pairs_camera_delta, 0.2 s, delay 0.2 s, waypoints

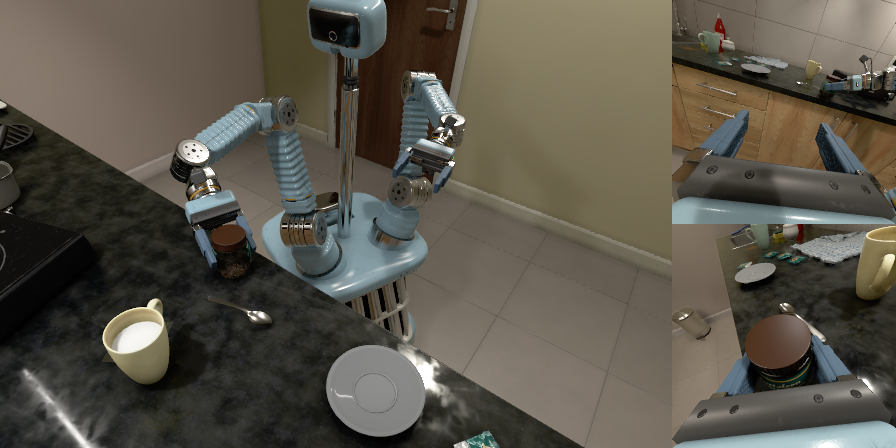R -202 56 835, 47 83 -29, -84 32 -44, 70. L 190 -108 1014, -52 63 -58, -86 -37 36, 94. Camera 611, 2 -79 -62

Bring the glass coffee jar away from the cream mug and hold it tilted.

R: position x=+0 y=+2 z=+2 rotation rx=+0.5 ry=+0.2 rz=+0.4 grip=-10 | L: position x=-57 y=+19 z=-26 rotation rx=+0.2 ry=+4.2 rz=+1.9
